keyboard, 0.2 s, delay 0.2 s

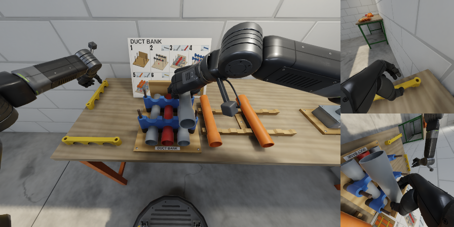R 52 268 326, 13 81 57, -99 14 3, 35, tips 14 22 124, 24 71 125, 6 72 125, -10 43 56, -22 42 51. L -424 371 559, 2 87 48, 100 -1 -4, 30, tips 15 -24 124, 24 -69 126, 6 -69 126, -10 -40 66, -21 -39 60. Base. Head 1 39. Camera 448, 0 76 65, 100 0 0

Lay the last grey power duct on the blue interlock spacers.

R> f25 w1 x15
